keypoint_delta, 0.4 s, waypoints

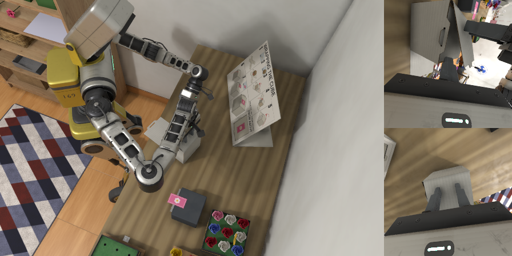R 27 1136 585, 6 100 -4, -62 0 -79, 35. L -2 1148 683, -36 57 -74, -35 -82 -45, 0. Base. Camera 1290, 3 88 48, 100 -4 0

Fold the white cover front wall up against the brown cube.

R498510502 L475504537513514504504512511 B500500500
